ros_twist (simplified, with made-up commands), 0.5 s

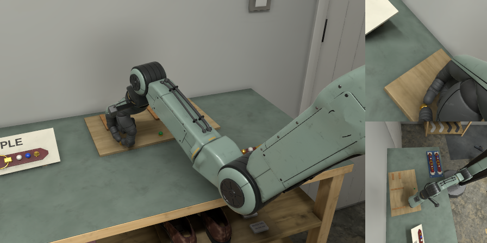R 759 22 862, 0 0 -100, 100 1 0, 0, tips 22 41 129, 25 67 131, 8 52 85, -13 48 76. Base. Camera -10 431 1393, 68 -56 -48, -64 -77 -1

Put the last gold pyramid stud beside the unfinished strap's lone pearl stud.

twist: {linear: {x: -0.009, y: -0.004, z: 0.031}, angular: {x: 0.00, y: 0.00, z: 0.00}}
gripper: {position: 0.001}
thumb: {thumb_x: 0.000, thumb_y: 0.000, thumb_z: 0.000}
index: {index_x: 0.000, index_y: 0.000, index_z: 0.000}
middle: {middle_x: 0.000, middle_y: 0.000, middle_z: -0.002}
ring: {ring_x: 0.000, ring_y: 0.000, ring_z: 0.000}
cmd_vel: {linear: {x: 0.000, y: 0.000}, angular: {z: 0.000}}
